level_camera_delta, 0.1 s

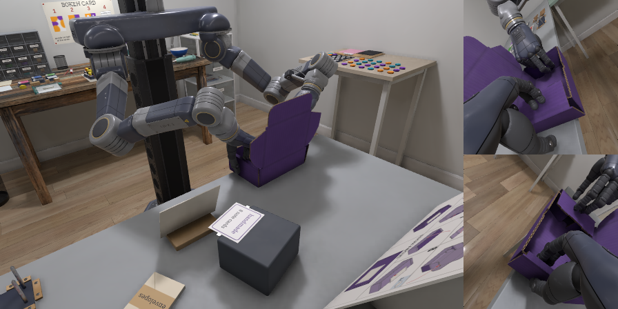R 5 447 703, -3 100 -5, 75 6 66, 11, tips 16 34 124, 23 58 124, 6 62 123, -11 44 55, -22 42 51. L 164 407 824, -13 97 -18, 64 22 73, 51, tips 15 -16 125, 23 -83 125, 6 -80 124, -10 -41 66, -21 -40 59. Base. Camera 473, -2 50 87, 100 5 0

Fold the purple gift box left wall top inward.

R499501499495505496505t499497499i501506501m500503501r500497507l501498505 L500522504507501497482t500499500i501517499m500508502r500500500l500500500 B500500500
